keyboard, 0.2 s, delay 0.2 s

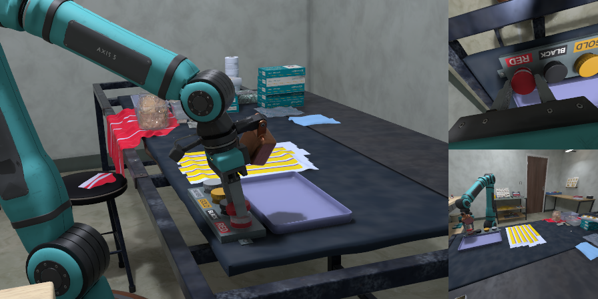R 4 406 1050, 19 98 6, -28 0 96, 46. Camera 464, -1 27 96, 100 5 0

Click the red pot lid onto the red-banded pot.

> a1 f3 x10
